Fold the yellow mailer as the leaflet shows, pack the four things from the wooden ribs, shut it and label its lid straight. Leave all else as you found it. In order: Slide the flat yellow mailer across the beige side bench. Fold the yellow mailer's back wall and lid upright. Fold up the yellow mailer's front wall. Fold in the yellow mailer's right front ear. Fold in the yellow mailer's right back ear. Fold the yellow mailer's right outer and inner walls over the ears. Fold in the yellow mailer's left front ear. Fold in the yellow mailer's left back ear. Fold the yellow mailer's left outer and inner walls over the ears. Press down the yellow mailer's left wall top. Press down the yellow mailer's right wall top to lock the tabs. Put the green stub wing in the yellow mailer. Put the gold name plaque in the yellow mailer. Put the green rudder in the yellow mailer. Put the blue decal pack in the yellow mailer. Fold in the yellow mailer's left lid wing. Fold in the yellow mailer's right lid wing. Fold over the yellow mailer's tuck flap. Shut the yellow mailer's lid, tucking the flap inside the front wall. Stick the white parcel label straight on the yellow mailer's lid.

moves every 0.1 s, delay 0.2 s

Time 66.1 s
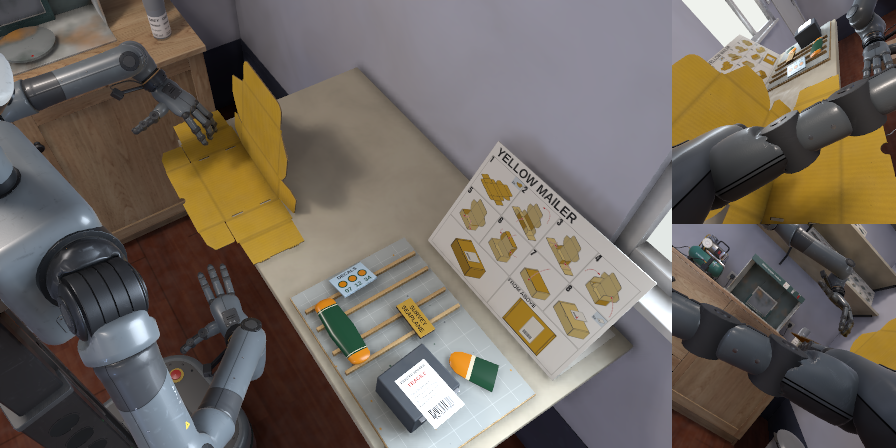C554 R424815417478583551467444576096t623500531i533643596m506653601r478644597e435733307 L401763516508600497410509543088t624498532i529394623m506393624r482393621e303716483

Lt448518571
Lt420508564
Lt416497539
hold
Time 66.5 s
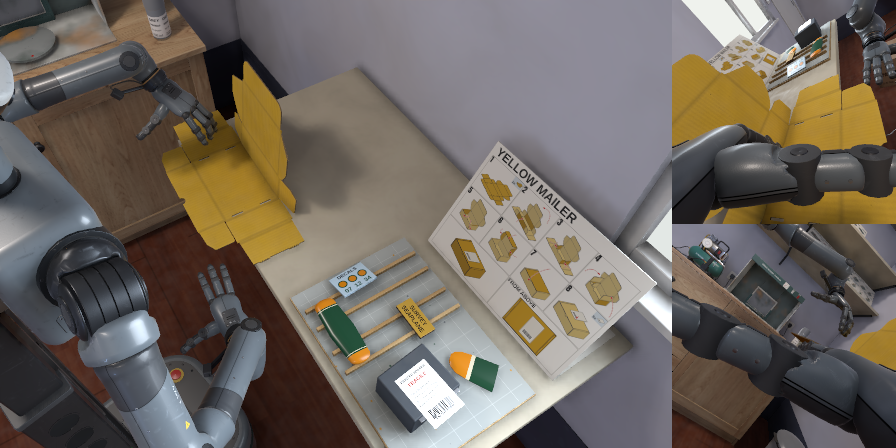C554 R424815417478583551467444576096t623500531i533643596m506653601r478644597e435733308 L401763516508600497410509543096t601516582i529394623m506393624r482393621e303716483

hold
Lt492498501
Lt498499501
hold
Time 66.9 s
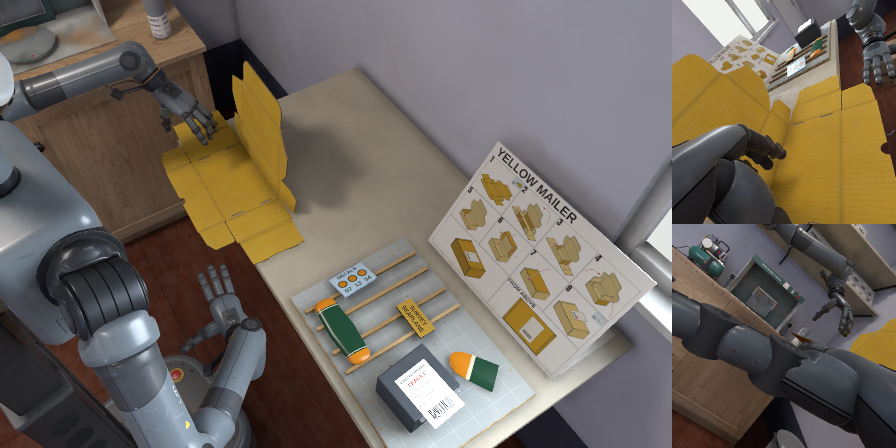C554 R424815417477583551467444576096t623500531i533643596m506653601r478644597e435733308 L401763516508600497410509543096t519514621i529394623m506393624r482393621e303716483

R495500510e506502507 L505503503500504501500
R486501529e510509520 L513508508501511502500
R480502543 L520512512502516503500
R477501546 L522513513503517503500
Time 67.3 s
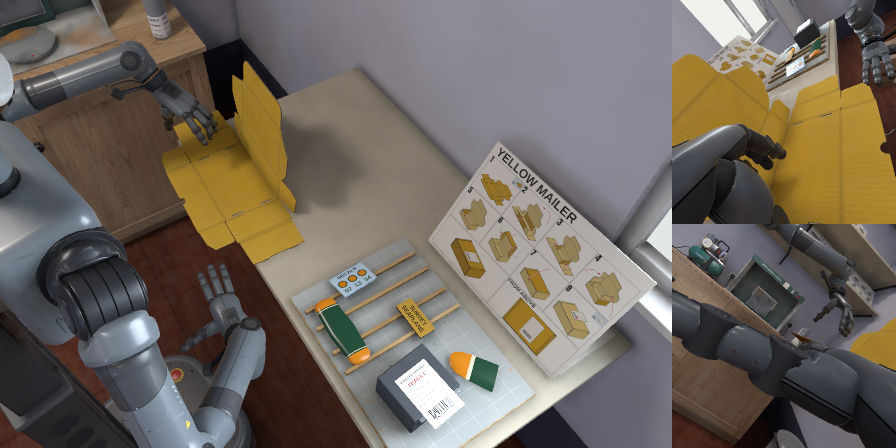C554 R424815418478583551467444576096t623500531i533643596m506653601r478644597e436734309 L402764517507600496411508545096t517513622i529394623m506393624r482393621e305716484

R475499545 L522512513503517503500
R474499543e514511538 L521511512503518503500
R480499533e513507532 L518516510502516503500
R491499515e506502515 L515524508502512502500
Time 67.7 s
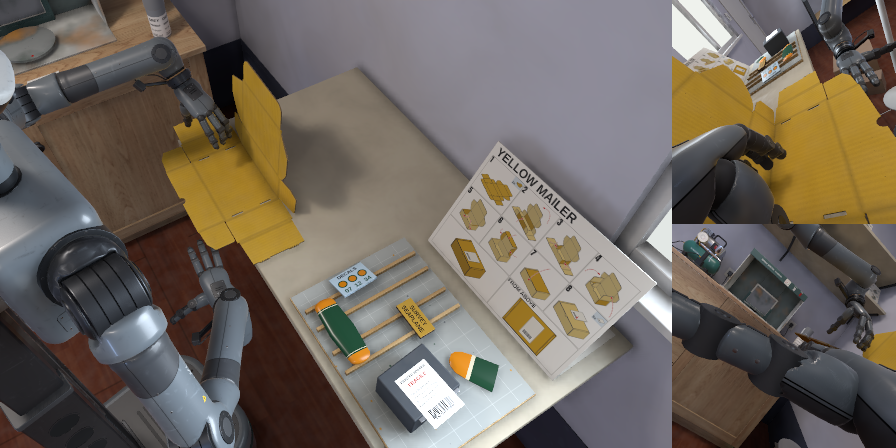C554 R414816438477583551467444576096t623500531i533643596m506653601r478644597e440740322 L411769522502600499425503566096t517513622i529394623m506393624r482393621e322717491

R498499503e501500503 L510531505502507501500
Re500500499 L503533501
L500531499
L499525500
